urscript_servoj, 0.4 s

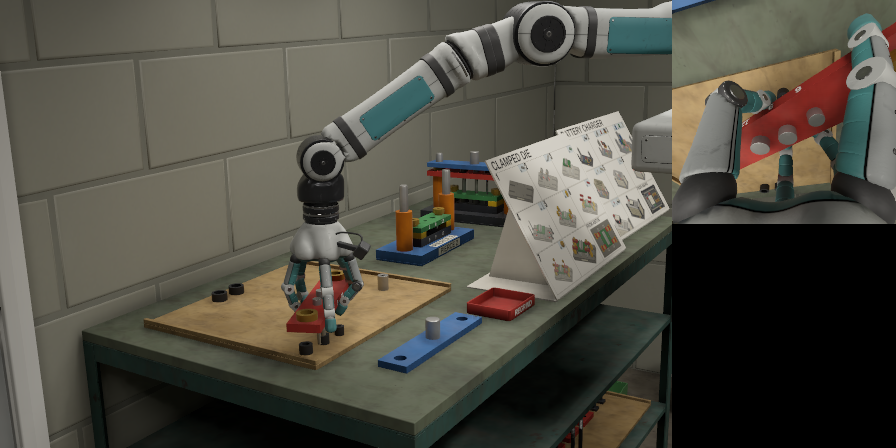R joints -45 77 45 0 56 21, 579 512 75, 2 2 -100, 91 40 3, 47, tips 0 -28 145, 95 -35 141, 17 29 146, -16 28 146, -97 -35 140. Torso joints 863. Base. Camera -250 1588 544, 58 -78 -23, -81 -59 -4
servoj([-0.7782, 1.3493, 0.7772, -0.0034, 0.9825, 0.3636])
rq_move(180)
set_thumb([0.000, -0.028, 0.145])
set_index([0.095, -0.035, 0.141])
set_middle([0.017, 0.029, 0.146])
set_ring([-0.016, 0.028, 0.146])
set_little([-0.097, -0.035, 0.140])
set_torso([0.863])
set_base([0.000, 0.000, 0.0000])

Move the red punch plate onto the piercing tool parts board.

servoj([-0.7780, 1.3825, 0.7505, -0.0045, 0.9752, 0.3641])
rq_move(204)
set_thumb([0.000, -0.014, 0.138])
set_index([0.090, -0.030, 0.145])
set_middle([0.010, 0.014, 0.140])
set_ring([-0.009, 0.013, 0.140])
set_little([-0.093, -0.030, 0.143])
